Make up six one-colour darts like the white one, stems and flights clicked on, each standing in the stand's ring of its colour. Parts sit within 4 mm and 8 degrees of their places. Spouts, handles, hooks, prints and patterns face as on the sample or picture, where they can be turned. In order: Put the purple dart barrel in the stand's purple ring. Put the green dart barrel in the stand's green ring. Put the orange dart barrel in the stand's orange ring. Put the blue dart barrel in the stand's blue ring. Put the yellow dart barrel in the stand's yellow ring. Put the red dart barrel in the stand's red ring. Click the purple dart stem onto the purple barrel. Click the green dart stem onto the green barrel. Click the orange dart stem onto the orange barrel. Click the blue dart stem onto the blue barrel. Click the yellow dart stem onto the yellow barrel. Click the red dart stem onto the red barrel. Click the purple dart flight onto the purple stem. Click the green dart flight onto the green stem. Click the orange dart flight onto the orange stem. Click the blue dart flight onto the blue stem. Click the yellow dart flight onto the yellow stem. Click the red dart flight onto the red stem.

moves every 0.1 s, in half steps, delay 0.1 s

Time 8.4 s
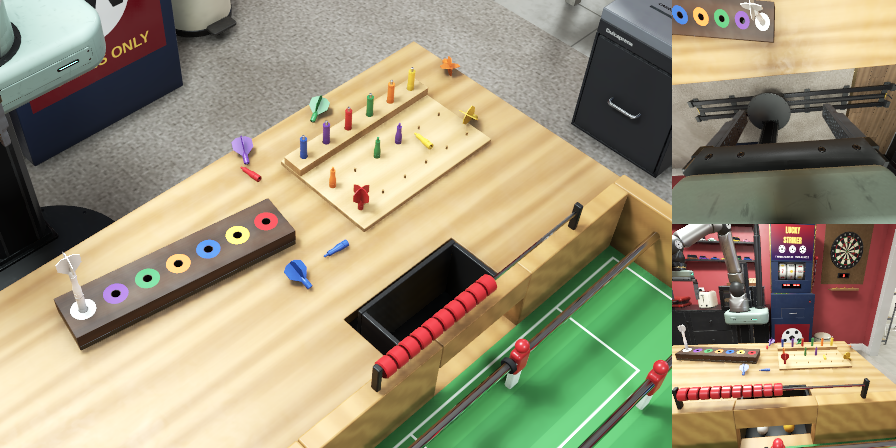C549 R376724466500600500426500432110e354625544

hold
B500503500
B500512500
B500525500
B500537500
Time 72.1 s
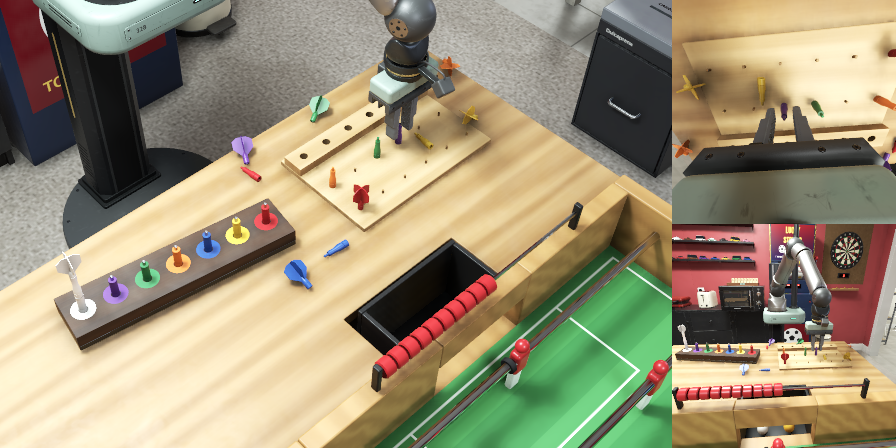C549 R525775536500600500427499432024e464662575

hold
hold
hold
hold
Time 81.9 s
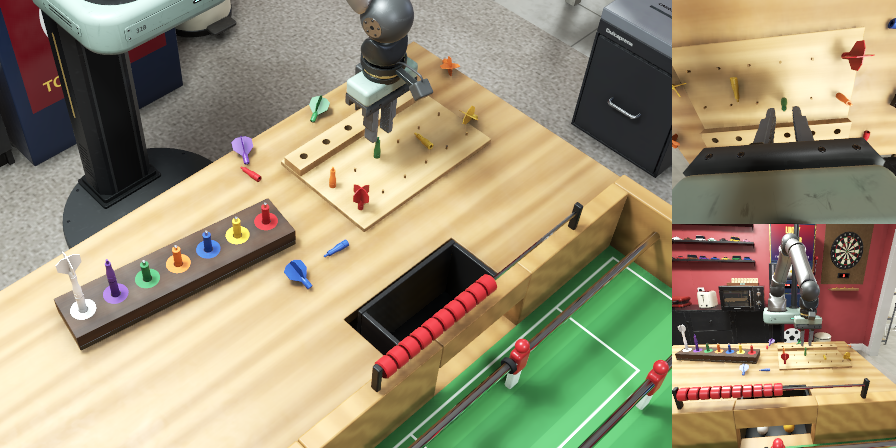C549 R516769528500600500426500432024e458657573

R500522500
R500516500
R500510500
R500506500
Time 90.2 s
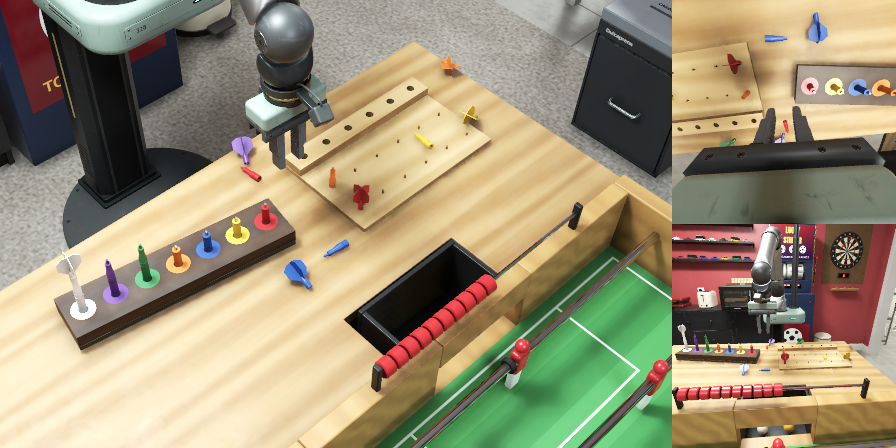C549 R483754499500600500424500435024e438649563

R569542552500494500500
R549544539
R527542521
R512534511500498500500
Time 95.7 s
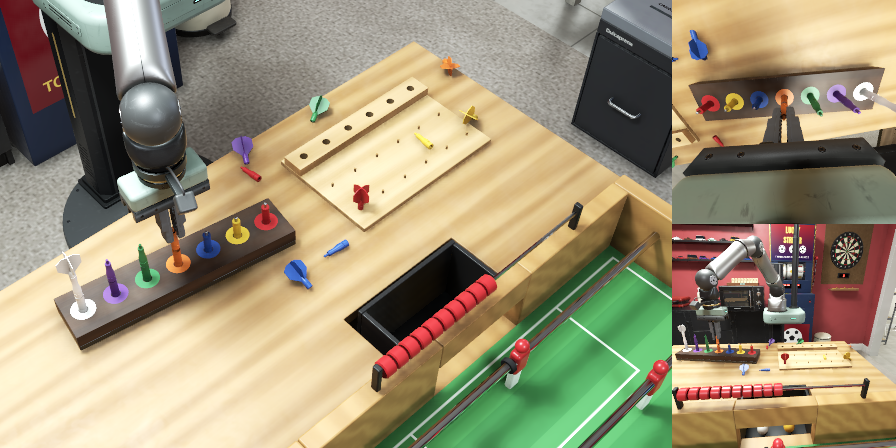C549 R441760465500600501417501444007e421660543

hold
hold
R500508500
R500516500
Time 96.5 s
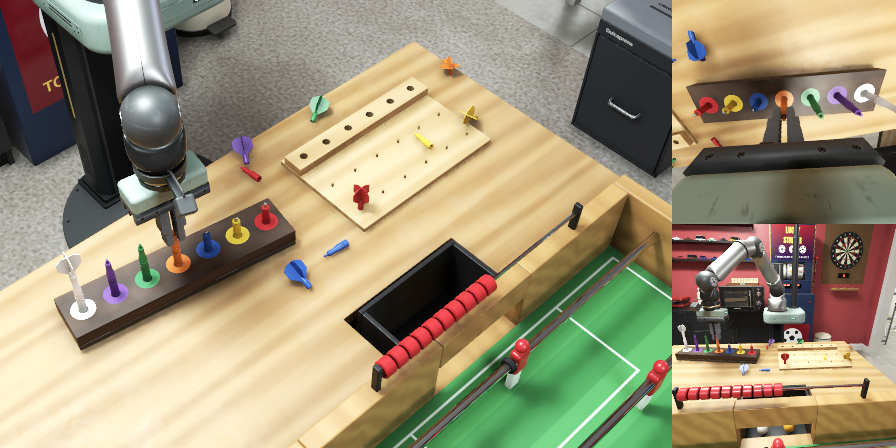C549 R441761465501600500417501444007e422661543

hold
R499516501
R499506501
R499502501
R500500503500500500517
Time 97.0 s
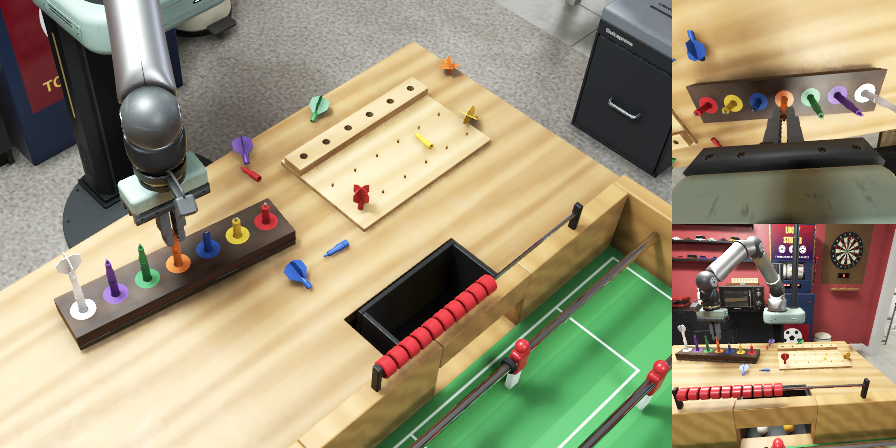C549 R441761465501600500417501444007e421661543

hold
R500498500
hold
R500498500
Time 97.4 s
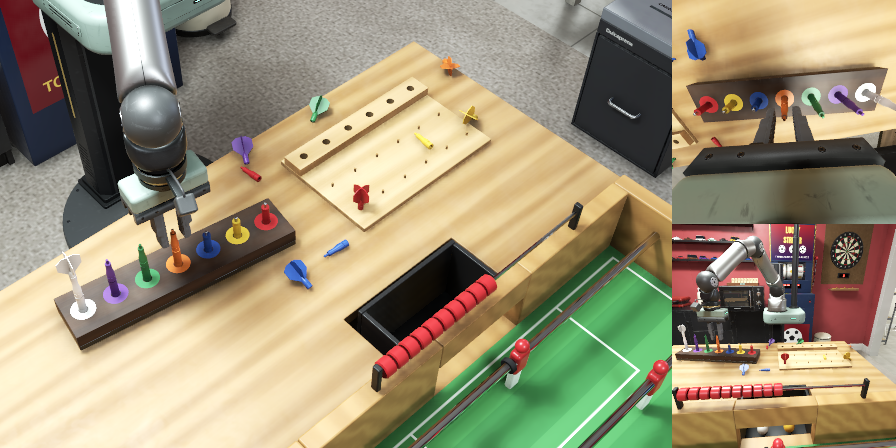C549 R441761466501600500417501444024e421660543

R500486500
R503468500
R510458501501506499500
R524458506504518496503
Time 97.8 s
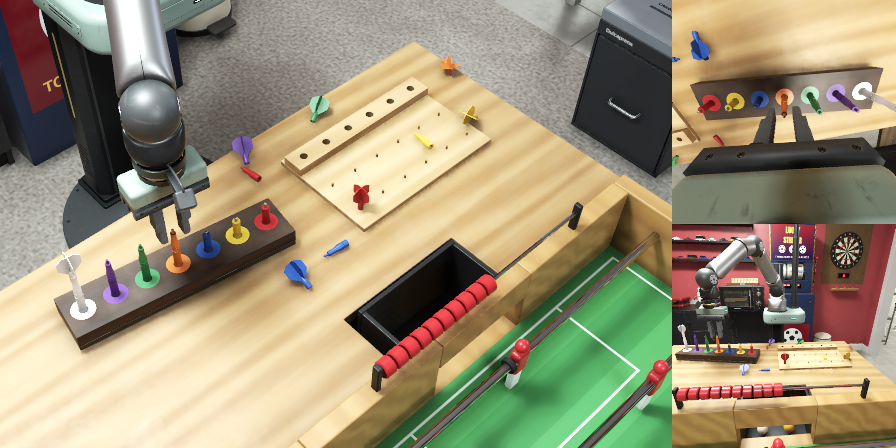C549 R441757466501600500417501444024e421659544

R556468513511540488500
R586480521519558482500
R602494524523568480500
R602502524527570482500
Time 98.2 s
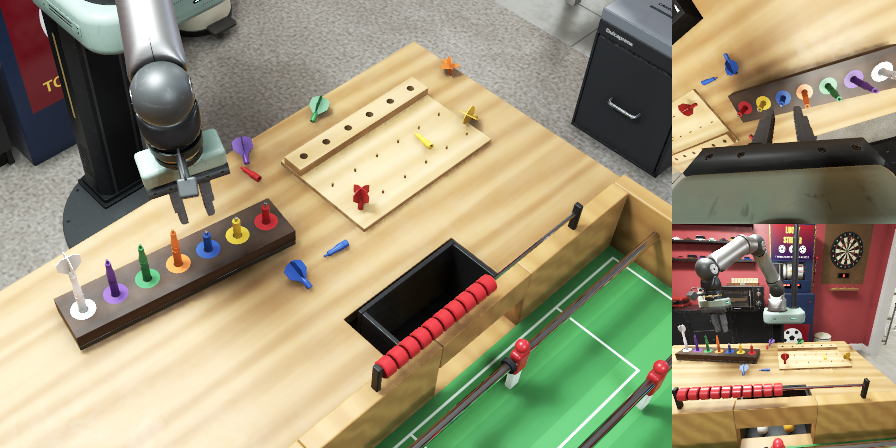C549 R452750468510599507405511470027e424659545

R602510524530570484500
R599518525533570487500
R598526526538568488500
R596532522539566489500
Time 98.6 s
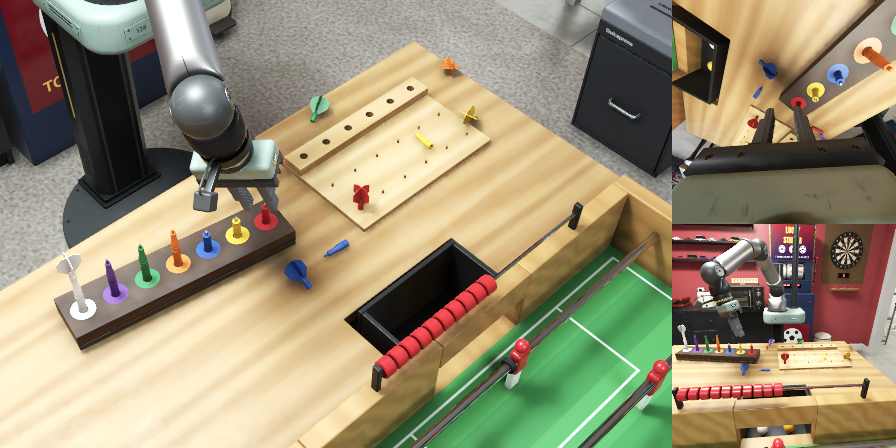C549 R475752474528594519406523526027e430665543

R595544521542564492500
R590554522544560493500
R569562516538548494500
R546562512530534497500
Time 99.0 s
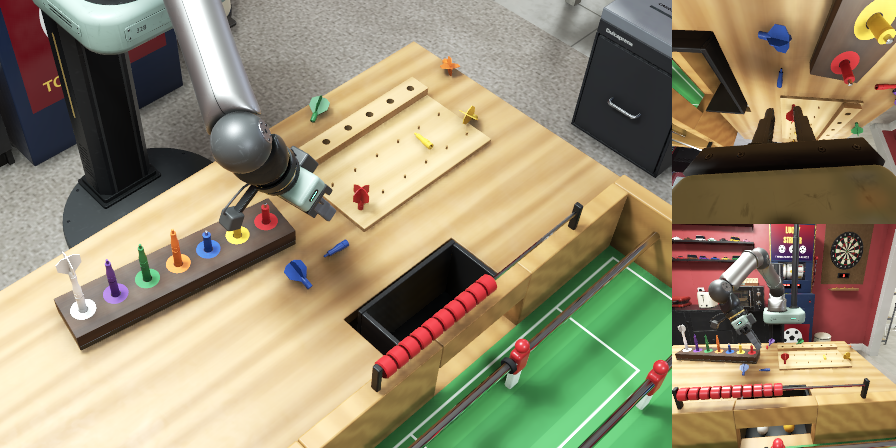C549 R495761479545584530432511572027e436677539

R524552506517520499500
R511540502506510500500
R503522500
R500508500500500500500
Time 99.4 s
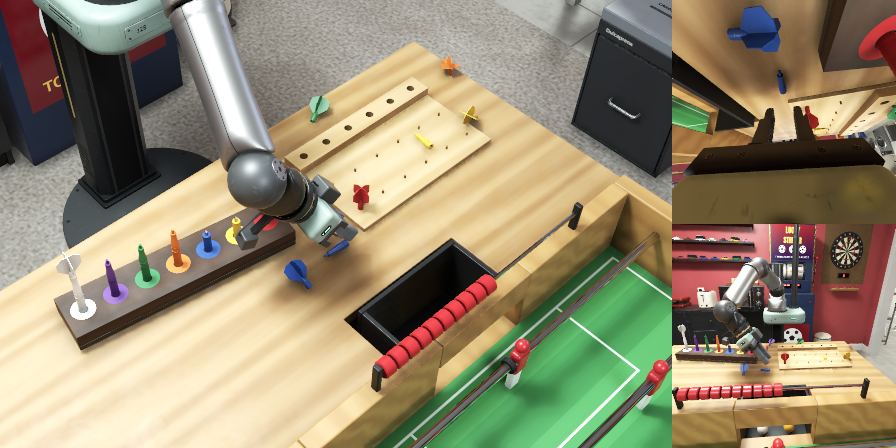C549 R502773481551579533446500584027e438687535

hold
hold
R497512500500494500500
R497526500500488500500
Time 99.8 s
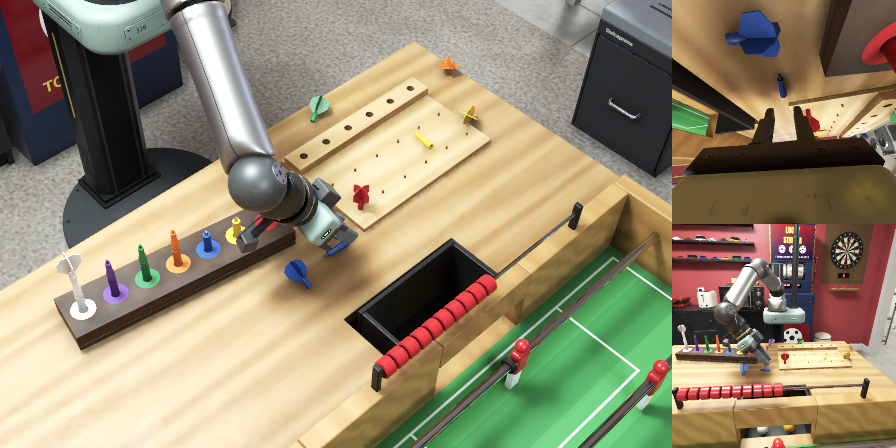C549 R502774481551579533446500584027e438687535

R500532500
R500528500500496500500
R500522500
R500518500
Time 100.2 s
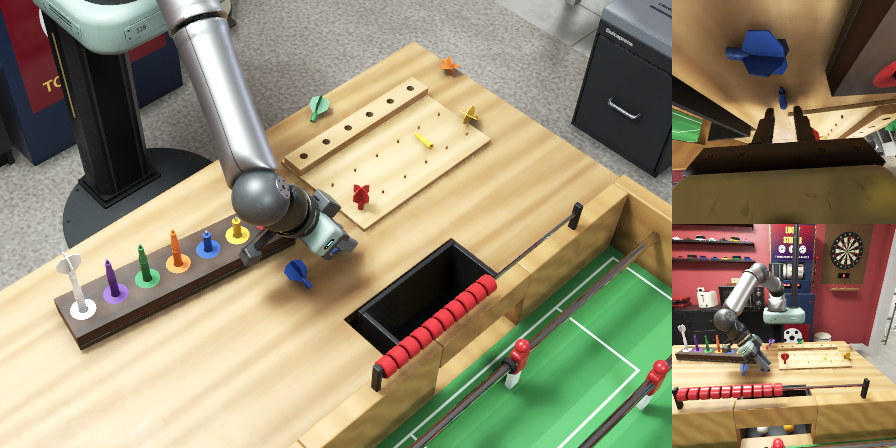C549 R502779481550579536441500581027e439694533

R500510500
R500506500
hold
R500502500
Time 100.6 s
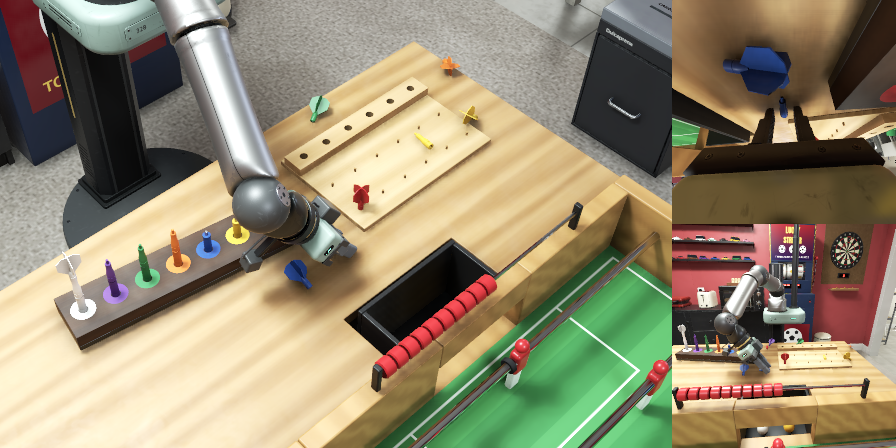C549 R502782481549579536441500581027e439695533

R500502500500500500473
hold
hold
hold
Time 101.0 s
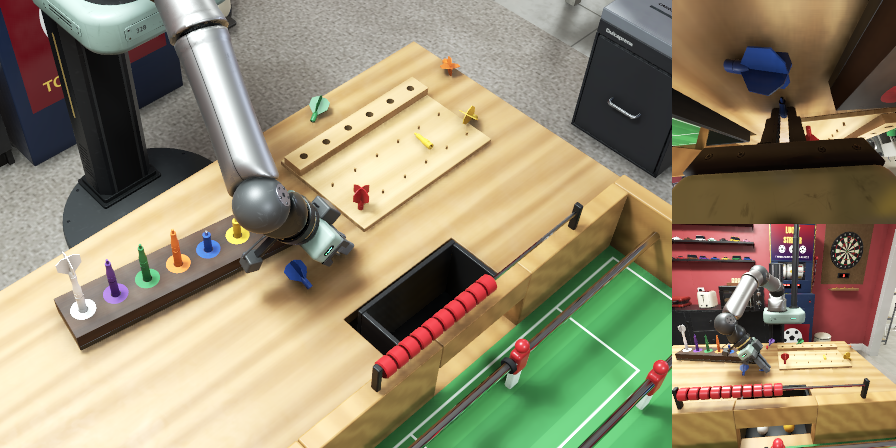C549 R502782481550579536441500581010e439695533

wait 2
R499486501
R494466500494498500500
R477444496477492498500
R459434492457484499500
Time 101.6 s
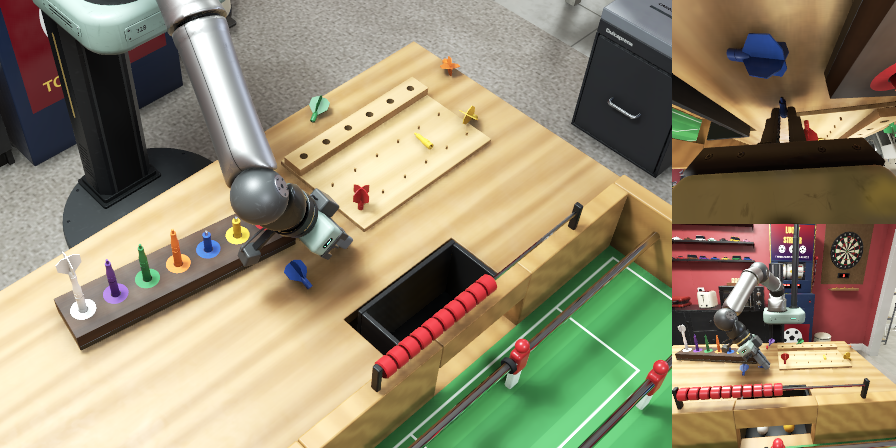C549 R501777481549580534440503580010e439692534

R441436490442478502500e482370556
R431446489434472505500
R429456490430470509500
R427466488430470512500
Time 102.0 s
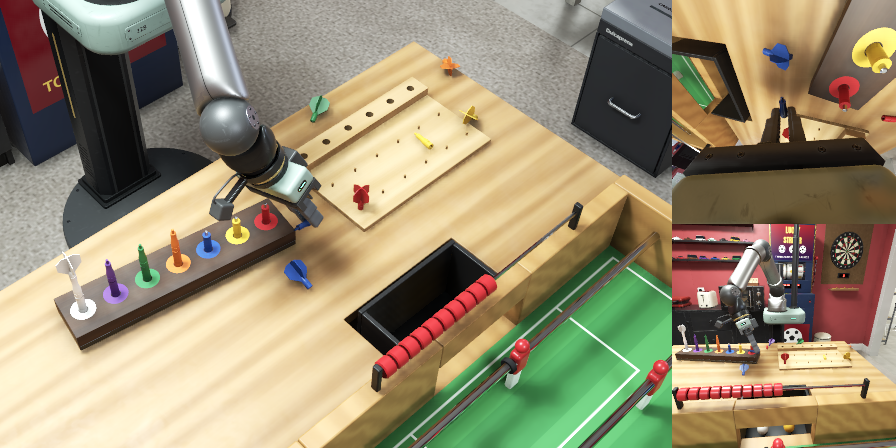C549 R488765478545589503427535559010e434666545

R430472488430470518500
R430478488432470522500
R430482488433472526500
R428486487434474529500
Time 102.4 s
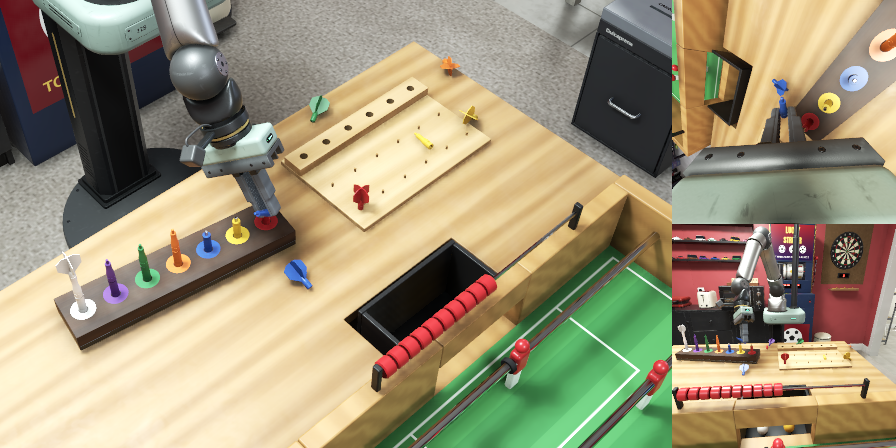C549 R472759476537586465412545518010e424648556

R430488488435474533500
R433490488435476536500
R443498489439480534500
R451506491448484531500
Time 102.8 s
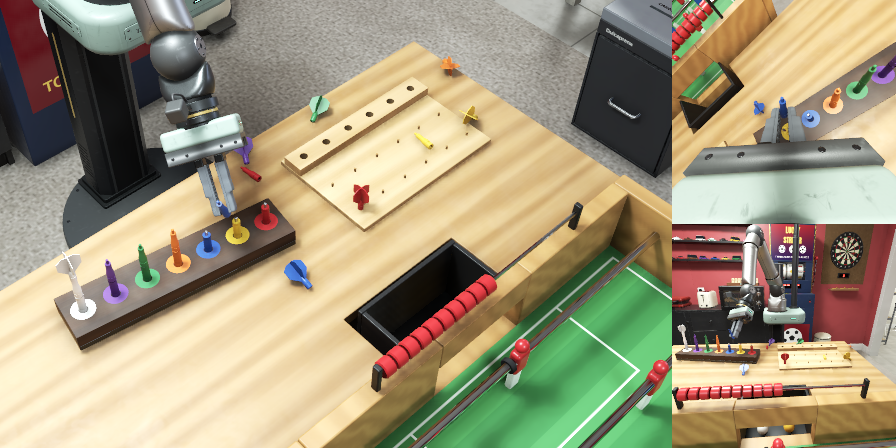C549 R459756474528572436404525486010e410644557

R466516493463490523500
R481522497479496514500
R491516498492498506500
R497506500497500503500
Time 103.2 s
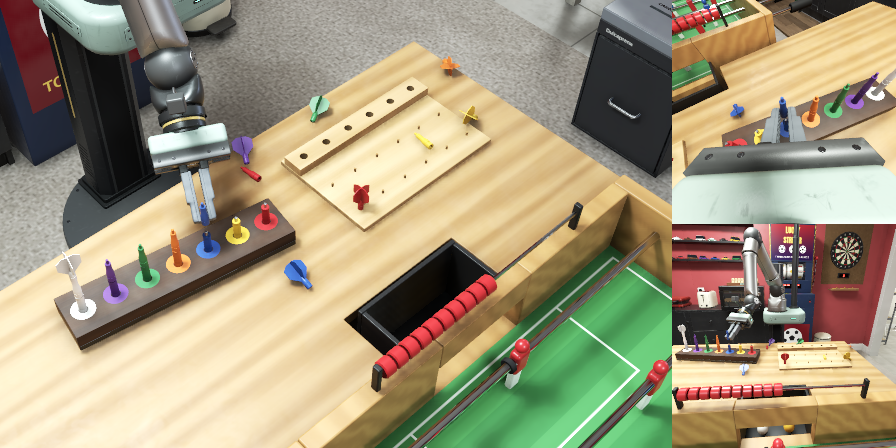C549 R451760472523555420404501473010e410648552

hold
hold
R500506500
R501512501
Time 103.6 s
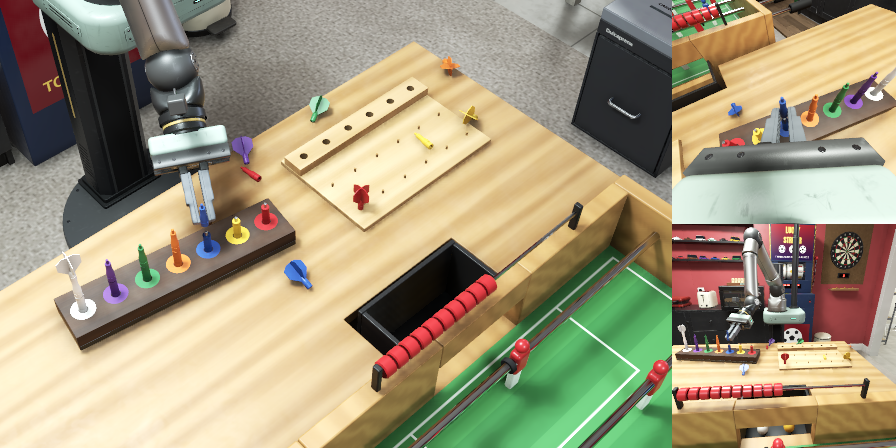C549 R451760472522555419404500473010e410648552

R501512501
R500510500
R500508500
R500506497
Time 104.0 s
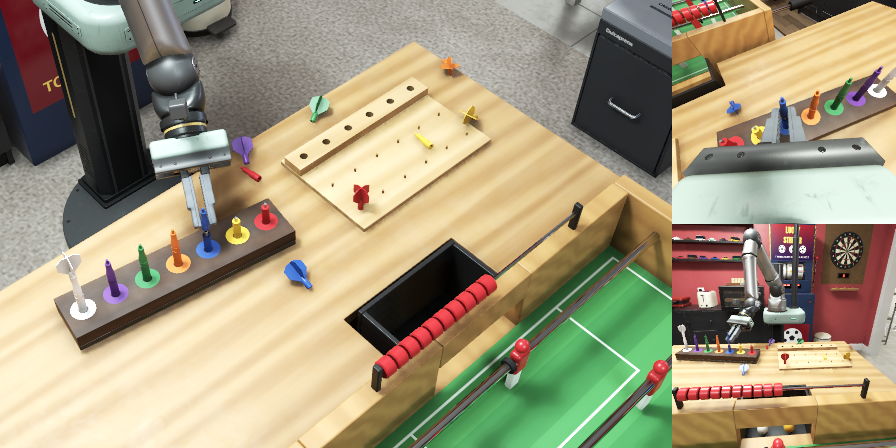C549 R451763473522555419404500474010e411650550

R500506497
R500506497
R501506499
R500506500
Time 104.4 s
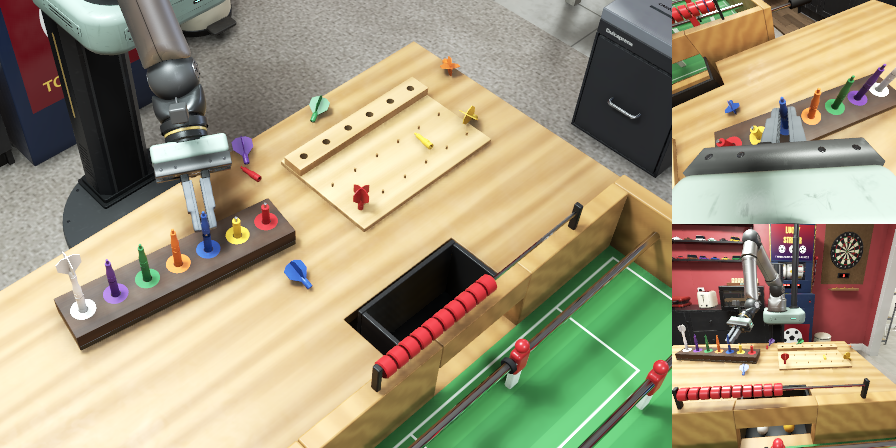C549 R451764472522555419404500474010e411651549

R499508501
R499508501
hold
hold
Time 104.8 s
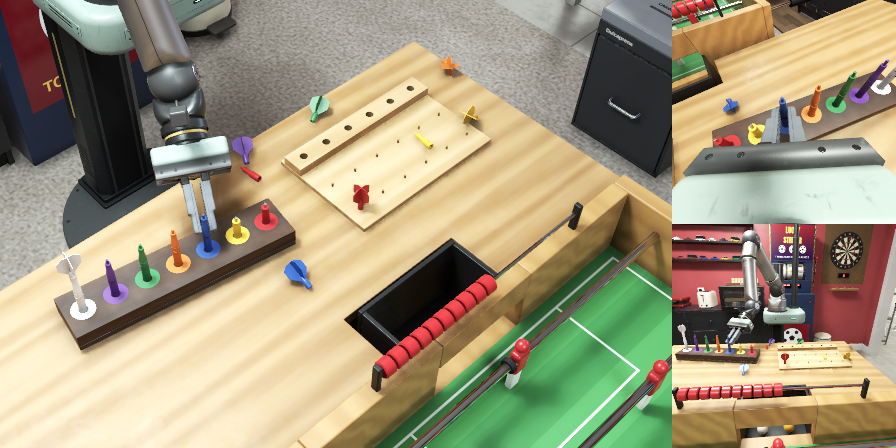C549 R451765472522554419404500474010e411652548

R500508500
R500516500
R501522501
R500528503
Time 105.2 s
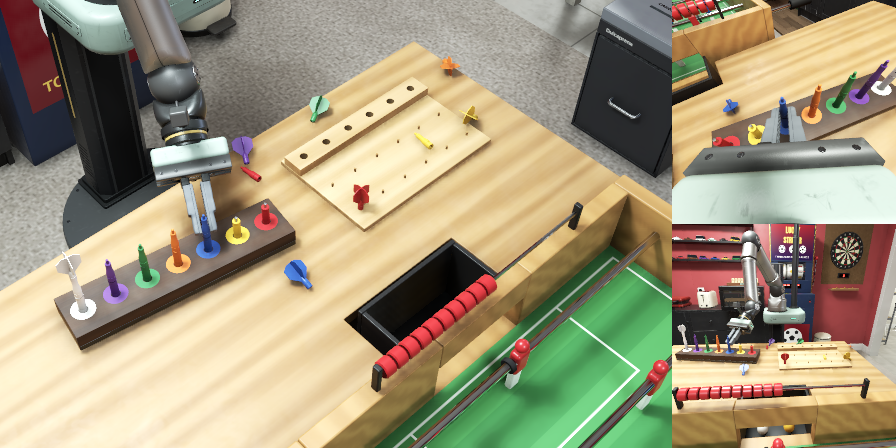C549 R451766472523553418404500474010e411653547

R500530503
hold
hold
hold
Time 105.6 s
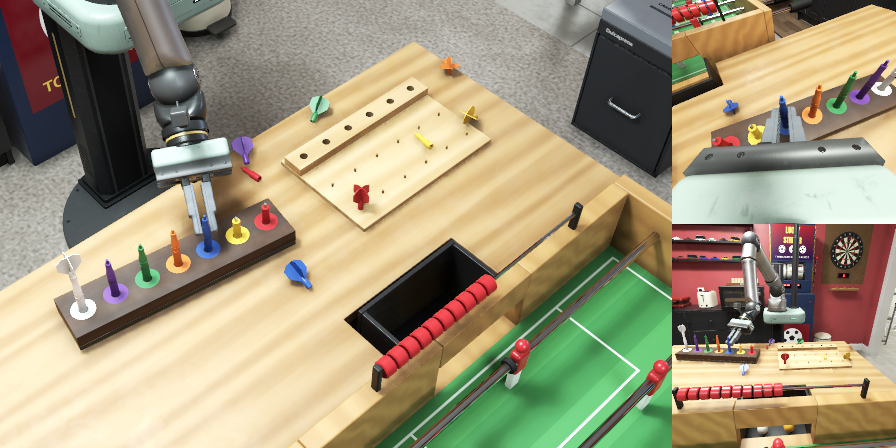C549 R451766472523551417404500474011e412654547

R499518501
R499508501
R499504501
R499502501506500500513
R500502503503500500500
